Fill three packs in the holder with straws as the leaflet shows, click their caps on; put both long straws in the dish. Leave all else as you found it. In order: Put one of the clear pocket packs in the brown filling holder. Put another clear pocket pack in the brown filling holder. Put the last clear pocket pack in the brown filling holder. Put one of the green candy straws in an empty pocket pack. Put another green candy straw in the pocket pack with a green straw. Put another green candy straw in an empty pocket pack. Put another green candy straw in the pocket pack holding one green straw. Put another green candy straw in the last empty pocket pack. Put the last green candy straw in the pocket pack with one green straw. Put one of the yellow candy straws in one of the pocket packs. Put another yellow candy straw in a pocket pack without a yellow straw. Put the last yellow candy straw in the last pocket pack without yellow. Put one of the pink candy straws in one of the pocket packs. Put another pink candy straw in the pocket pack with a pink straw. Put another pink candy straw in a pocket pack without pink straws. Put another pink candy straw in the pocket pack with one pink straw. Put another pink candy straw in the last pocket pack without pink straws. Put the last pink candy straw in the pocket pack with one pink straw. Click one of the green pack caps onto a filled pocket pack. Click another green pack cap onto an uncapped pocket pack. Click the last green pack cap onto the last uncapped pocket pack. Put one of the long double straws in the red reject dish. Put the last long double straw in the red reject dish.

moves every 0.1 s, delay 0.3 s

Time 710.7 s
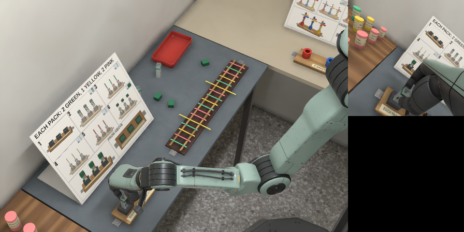C551 R464843444497600503417496555002t519541648i521572649m508554576r487551568e573814448

hold
hold
Rt502506499i501494499
Rt500502500i500498500
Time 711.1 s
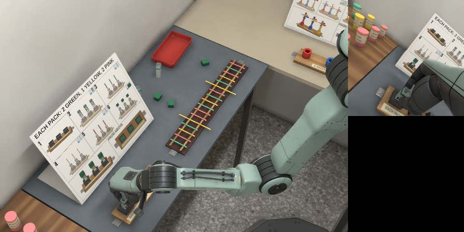C551 R464845444497600503417496555002t520541648i521572649m508554576r487551568e574814448

Rt500499500i500500499
Ri500500499
Rt500499500i500501500
Ri500501500
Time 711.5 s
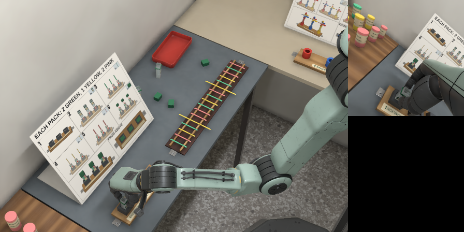C551 R464845444497600503417496555003t520541649i521573650m508554576r487552568e574814448

Rt500497500i500503500
hold
Rt500496500i499503501m500500502r500499503
Rt500496500m500499508r500498507
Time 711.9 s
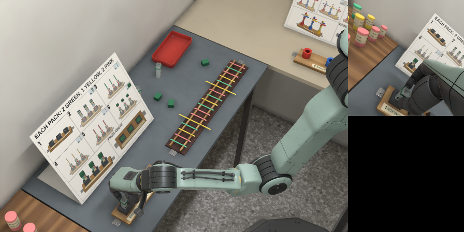C551 R464845444497600503417496555006t519539649i521575649m508554576r487552568e574814448

Rm500501507r500497508
Ri500501500m500500505r500499506
Rm499501504r500499505
hold
